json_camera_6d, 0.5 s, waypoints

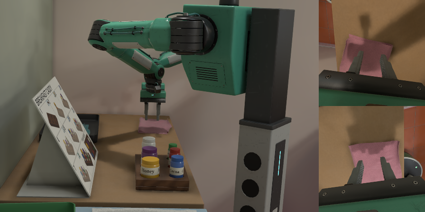R -34 8 2453, -3 98 18, 100 3 4, 40. L -33 52 2230, -4 98 20, -100 -3 -5, 40. Base. Camera 547, 4 -98 -19
{"right": {"position": [-0.034, 0.008, 2.453], "rotation": [-0.035, -0.185, 0.982, 0.999, 0.027, 0.041], "gripper": 0.040}, "left": {"position": [-0.033, 0.052, 2.230], "rotation": [0.041, 0.197, -0.979, -0.998, -0.033, -0.048], "gripper": 0.040}, "base": [0.000, 0.000, 0.000]}

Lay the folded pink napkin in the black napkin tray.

{"right": {"position": [-0.084, 0.010, 2.449], "rotation": [-0.035, -0.188, 0.982, 0.999, 0.031, 0.042], "gripper": 0.040}, "left": {"position": [-0.083, 0.053, 2.230], "rotation": [0.048, 0.196, -0.979, -0.998, -0.037, -0.057], "gripper": 0.040}, "base": [0.000, 0.000, -0.001]}
